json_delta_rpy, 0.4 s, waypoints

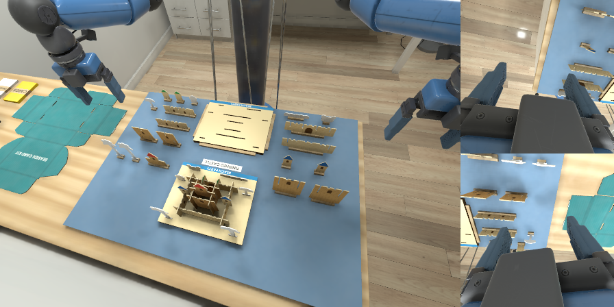R 529 -282 1023, 0 0 -100, 27 -96 0, 90. L 512 495 1030, 0 0 -100, 0 -100 0, 94. Base. Camera 858 225 1421, -48 -22 -85, -27 96 -9

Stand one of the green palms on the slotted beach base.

{"right": {"position": {"x": 39.6, "y": -2.5, "z": -26.1}, "rotation": {"roll": -0.3, "pitch": -0.2, "yaw": 29.1}, "grip": 0.30}, "left": {"position": {"x": 0.3, "y": -0.1, "z": -0.1}}, "base": {"forward": -0.1, "left": -0.1, "turn_left": 0.0}}
